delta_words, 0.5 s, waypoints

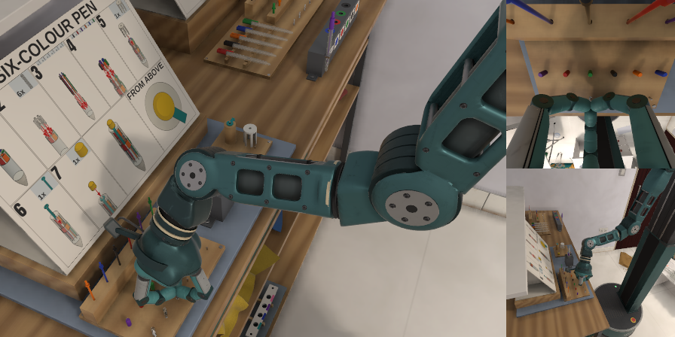R -118 720 414, 0 100 0, 81 0 59, 1, tips 0 -9 136, 8 4 136, -8 4 136. Base. Camera 760, 0 73 69, 100 0 0

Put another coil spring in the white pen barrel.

R up 10 close 1t500503498i497498498m503498497 B500500500
